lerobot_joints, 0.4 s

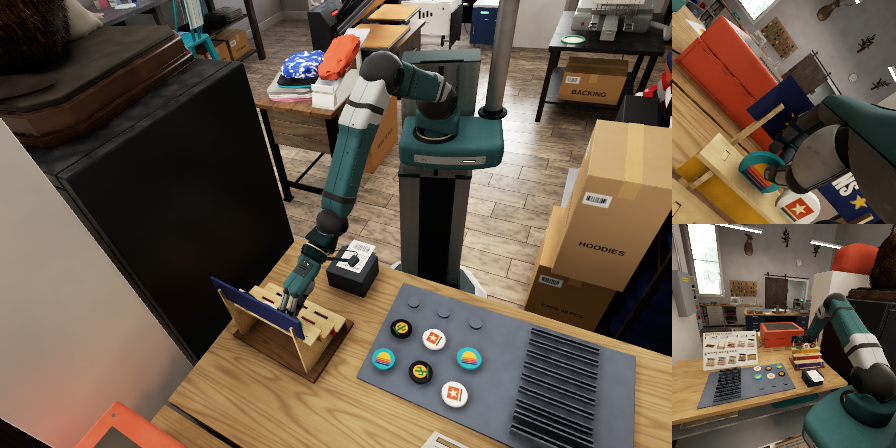R joints 24 49 95 -28 -9, 717 -283 1064, 39 -27 -88, 86 -25 45, 13, tips 15 33 124, 24 60 126, 7 60 125. Torso joints 782. Base. Camera 1194 41 1845, -69 -26 -68, -23 96 -13
{"j1.pos": 24.1, "j2.pos": 48.7, "j3.pos": 94.9, "j4.pos": -28.2, "j5.pos": -8.8, "grip.pos": 13, "thumb_x.pos": 14.6, "thumb_y.pos": 32.8, "thumb_z.pos": 124.4, "index_x.pos": 24.0, "index_y.pos": 60.4, "index_z.pos": 125.6, "middle_x.pos": 6.6, "middle_y.pos": 60.4, "middle_z.pos": 125.5, "t1.pos": 781.6, "forward.pos": 0.0, "left.pos": 0.0, "turn_left.pos": 0.0}

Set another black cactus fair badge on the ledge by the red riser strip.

{"j1.pos": 24.1, "j2.pos": 49.0, "j3.pos": 95.0, "j4.pos": -30.0, "j5.pos": -11.1, "grip.pos": 13, "thumb_x.pos": 14.7, "thumb_y.pos": 32.5, "thumb_z.pos": 124.5, "index_x.pos": 24.0, "index_y.pos": 60.5, "index_z.pos": 125.6, "middle_x.pos": 6.6, "middle_y.pos": 59.7, "middle_z.pos": 125.6, "t1.pos": 781.6, "forward.pos": 0.1, "left.pos": 0.0, "turn_left.pos": 0.0}
